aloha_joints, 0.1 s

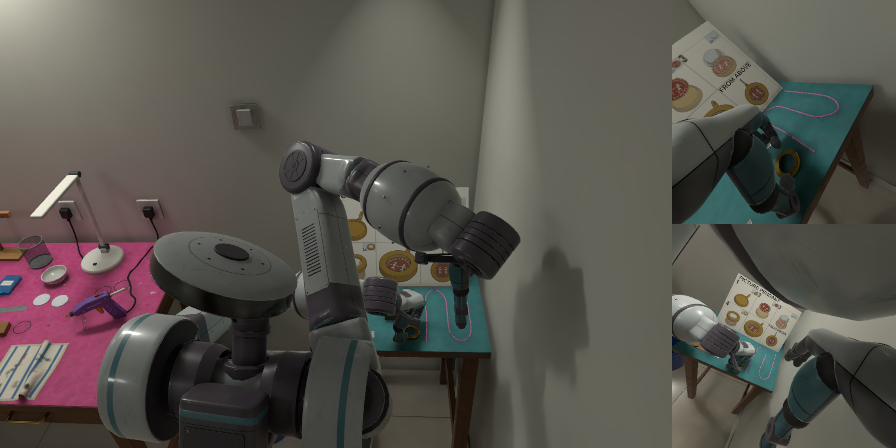R joints 152 -22 55 143 69 116 57, 330 -387 382, 0 0 -100, 100 0 0, 119, tips 21 -14 152, 30 130 154, 6 130 155. L joints 97 4 -79 116 31 -101 73, 539 -267 18, 1 1 -100, -92 39 0, 30, tips 24 -23 135, 25 -93 136, 8 -54 93. Torso joints 319. Base. Camera -444 -343 1145, 77 20 -60, 19 -98 -8
[1.699, 0.075, -1.387, 2.027, 0.537, -1.761, 1.271, 0.26, 0.024, -0.023, 0.135, 0.025, -0.093, 0.136, 0.008, -0.054, 0.093, 2.653, -0.380, 0.958, 2.491, 1.202, 2.019, 0.992, 1.00, 0.021, -0.014, 0.152, 0.030, 0.130, 0.154, 0.006, 0.130, 0.155, 0.319, 0.000, 0.000, 0.000]

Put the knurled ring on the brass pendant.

[1.687, 0.076, -1.400, 2.018, 0.519, -1.745, 1.272, 0.26, 0.024, -0.023, 0.134, 0.025, -0.093, 0.136, 0.008, -0.054, 0.093, 2.653, -0.380, 0.958, 2.492, 1.202, 2.019, 0.992, 1.00, 0.021, -0.014, 0.152, 0.030, 0.130, 0.154, 0.006, 0.130, 0.155, 0.319, 0.000, 0.000, 0.000]
